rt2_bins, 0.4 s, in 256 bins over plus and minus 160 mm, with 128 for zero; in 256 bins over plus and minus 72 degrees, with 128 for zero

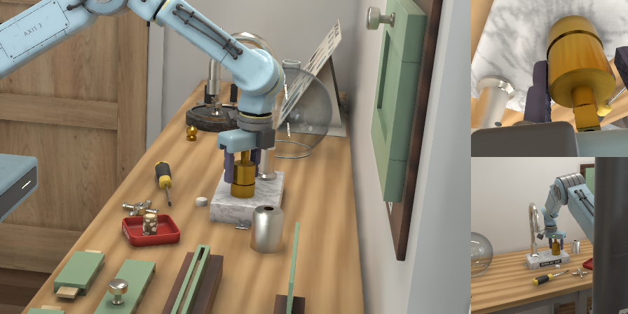R 687 37 924, 0 0 -100, -68 -73 0, 53. Base. Camera 791 -1356 1415, -9 94 -32, 99 12 6

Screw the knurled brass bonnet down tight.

0 117 134 128 129 128 201 66 128 128 128
